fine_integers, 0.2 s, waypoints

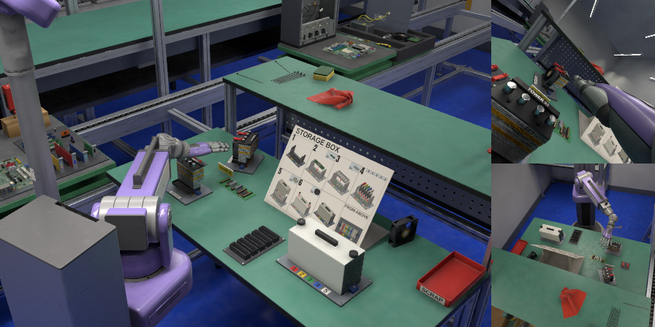R 657 220 131, 33 -20 -92, 89 -25 37, 27, tips 56 104 74, 27 141 91, 4 150 97, -17 142 93, -40 121 81. Base. Camera -711 -797 1165, 73 45 -52, 53 -85 0
65677,22014,13095,22259,16511,2070,2672,5590,10360,7443,2678,14106,9129,435,14958,9736,-1744,14169,9251,-4012,12076,8053,0,0,0

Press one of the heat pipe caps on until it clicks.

66352,21540,11351,21775,16363,3729,2671,5594,10362,7434,2692,14123,9175,440,14967,9726,-1737,14167,9255,-4003,12041,8055,0,-3,0
